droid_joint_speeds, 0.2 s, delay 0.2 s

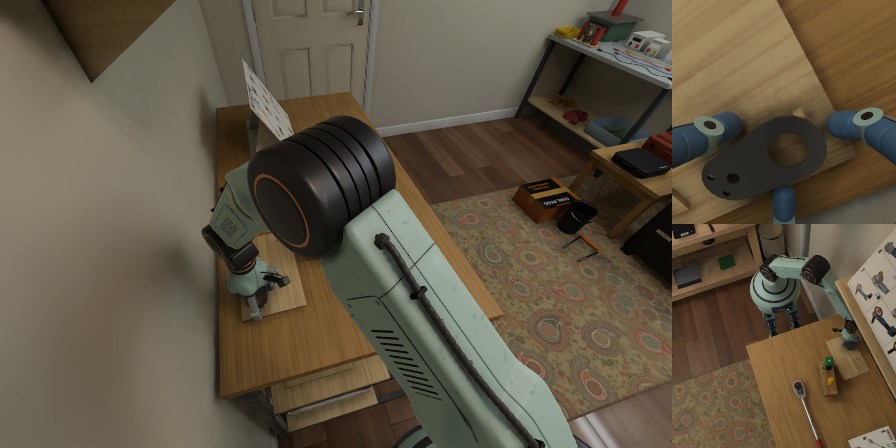R joints -32 42 95 -6 38 -84, 446 284 26, 0 0 -100, -50 87 0, 67, tips 0 -41 144, 36 21 144, -36 21 143. Torso joints 302. Base. Head -16 48. Camera 46 189 702, 64 -18 -74, -27 -96 0

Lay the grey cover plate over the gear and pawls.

[0.00, 0.01, 0.00, 0.00, -0.01, -0.02, 0.53, 0.000, 0.000, 0.000, 0.000, 0.000, 0.000, 0.000, 0.000, 0.000, 0.000, 0.000, 0.000, 0.00, 0.00, 0.00]
